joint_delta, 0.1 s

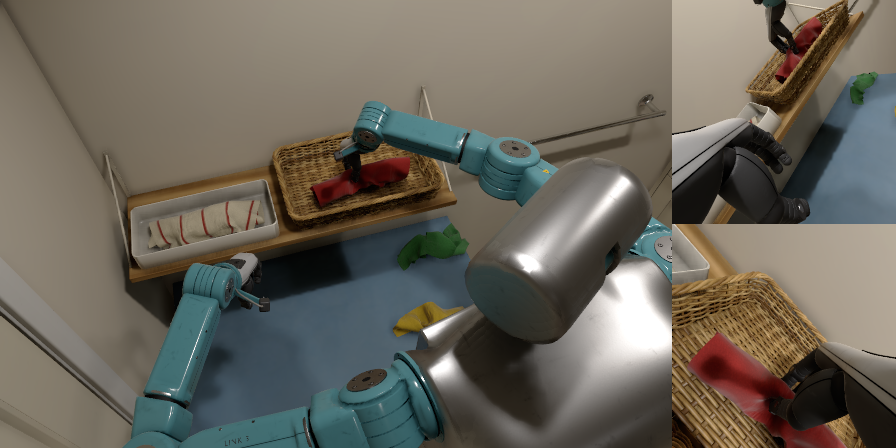R joints 84 -4 -80 38 60 -74 46, 610 -20 482, -21 1 -98, 98 -5 -21, 0, tips 17 45 123, 22 57 126, 3 50 123. L joints 40 76 -42 118 76 -57 7, 418 315 487, 0 0 -100, -86 51 0, 44, tips 15 -18 124, 21 -76 125, 4 -76 125. Torso joints 604. Base. Camera -146 358 1386, 56 -24 -79, -43 -90 -3

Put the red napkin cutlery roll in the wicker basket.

R496499506497510488493500t503531482i497473486m501492495 L500500500500500500500501t500500500i500500500m500500500 B500500500
